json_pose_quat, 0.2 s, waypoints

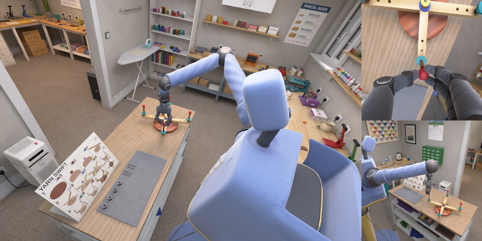R 698 -277 222, -3 -4 -100, -82 -57 5, 11, tips 0 -17 174, 15 15 176, -15 18 177. Base. Camera 89 475 1093, 40 -65 -65, -78 -61 13
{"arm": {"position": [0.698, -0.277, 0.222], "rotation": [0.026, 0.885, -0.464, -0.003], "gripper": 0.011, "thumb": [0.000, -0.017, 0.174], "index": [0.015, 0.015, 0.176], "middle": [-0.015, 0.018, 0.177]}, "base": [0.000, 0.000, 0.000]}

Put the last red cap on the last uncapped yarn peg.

{"arm": {"position": [0.703, -0.283, 0.219], "rotation": [0.026, 0.885, -0.464, 0.000], "gripper": 0.000, "thumb": [0.000, 0.008, 0.162], "index": [0.015, -0.005, 0.168], "middle": [-0.015, -0.007, 0.166]}}
